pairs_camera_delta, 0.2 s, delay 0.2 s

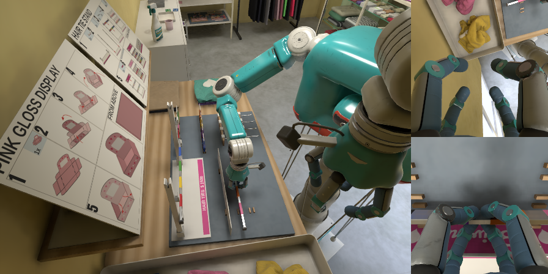R 121 186 923, 3 69 73, -64 57 -52, 8, tips 0 -10 121, 11 0 122, 0 11 122, -11 0 122. L 187 84 341, 3 69 72, -57 -59 58, 42, tips 0 28 123, 28 0 123, 0 -28 123, -28 0 123. Base. Camera 861, -3 -69 -72

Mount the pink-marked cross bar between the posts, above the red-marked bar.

R: position x=-32 y=-54 z=-61 rotation rx=+0.1 ry=+0.0 rz=+0.0 grip=-8 thumb thumb_x=+0 thumb_y=+22 thumb_z=-16 index index_x=-33 index_y=+0 index_z=-29 middle middle_x=+0 middle_y=-32 middle_z=-28 ring ring_x=+33 ring_y=+0 ring_z=-28 | L: rotation rx=+0.0 ry=+0.0 rz=+0.0 grip=-1 index index_x=+1 index_y=+0 index_z=+0 middle middle_x=+0 middle_y=-1 middle_z=+0 ring ring_x=-1 ring_y=+0 ring_z=+0 | base forward=+0 left=+0 turn_left=+0.0
